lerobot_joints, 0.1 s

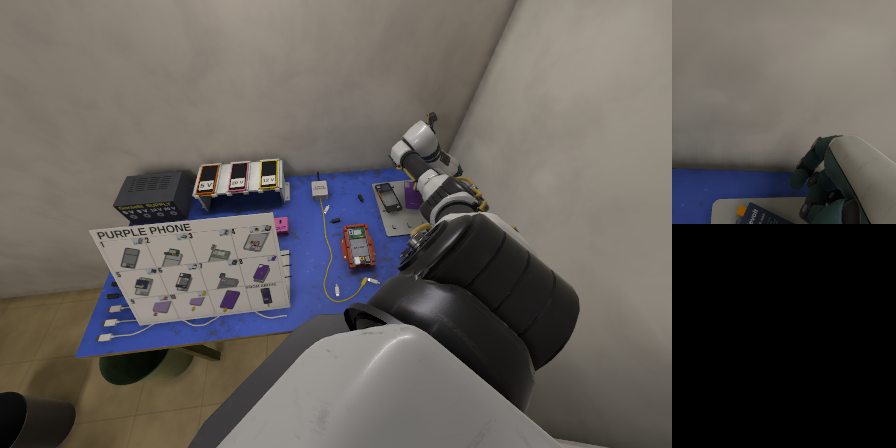R joints 13 51 44 12 -84 135, 222 -780 73, 12 -27 -96, -92 -40 0, 33, tips 15 14 109, 16 80 110, 7 43 74, -10 40 66, -21 39 60. Torso joints 425. Base. Head -47 55. Camera 41 -59 717, 39 -41 -82, -73 -68 0
{"j1.pos": 13.4, "j2.pos": 51.1, "j3.pos": 44.5, "j4.pos": 12.1, "j5.pos": -83.9, "j6.pos": 134.9, "grip.pos": 34, "thumb_x.pos": 15.4, "thumb_y.pos": 13.9, "thumb_z.pos": 109.4, "index_x.pos": 15.6, "index_y.pos": 79.9, "index_z.pos": 109.7, "middle_x.pos": 6.6, "middle_y.pos": 43.3, "middle_z.pos": 73.8, "ring_x.pos": -9.7, "ring_y.pos": 40.3, "ring_z.pos": 65.9, "little_x.pos": -21.4, "little_y.pos": 38.8, "little_z.pos": 59.8, "t1.pos": 425.1, "forward.pos": 0.0, "left.pos": 0.0, "turn_left.pos": 0.0, "pan.pos": -46.8, "tilt.pos": 55.1}

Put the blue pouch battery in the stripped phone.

{"j1.pos": 12.1, "j2.pos": 52.1, "j3.pos": 46.8, "j4.pos": 13.6, "j5.pos": -85.3, "j6.pos": 135.3, "grip.pos": 34, "thumb_x.pos": 15.3, "thumb_y.pos": 13.7, "thumb_z.pos": 109.4, "index_x.pos": 15.5, "index_y.pos": 80.0, "index_z.pos": 109.7, "middle_x.pos": 6.6, "middle_y.pos": 43.6, "middle_z.pos": 73.6, "ring_x.pos": -9.8, "ring_y.pos": 40.8, "ring_z.pos": 65.1, "little_x.pos": -21.2, "little_y.pos": 38.8, "little_z.pos": 59.9, "t1.pos": 418.4, "forward.pos": 0.1, "left.pos": 0.1, "turn_left.pos": 0.0, "pan.pos": -46.8, "tilt.pos": 55.1}
